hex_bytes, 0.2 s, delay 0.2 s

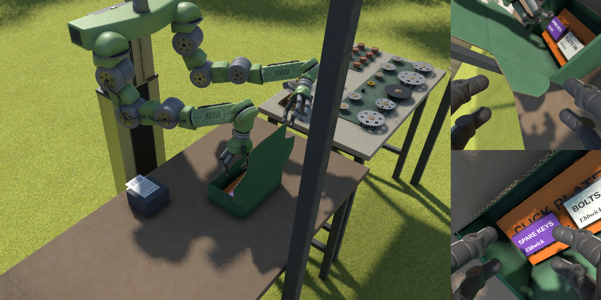R 52 1092 1228, -10 99 -10, 96 12 25, 53, tips 18 -35 146, 18 34 146, -18 34 146, -18 -34 146. L 279 984 1409, -34 48 -81, -30 76 57, 73, tips 18 45 146, 18 -44 147, -18 -44 146, -18 44 147. Base. Camera 2002, 1 63 78, 100 -1 0

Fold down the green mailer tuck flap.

84E8027F881F754531A3F8008128008007DA7FD8007D97FF8008267FD84474D9AE98D93D60363A8008008008007F18008007F4800800800800800800800
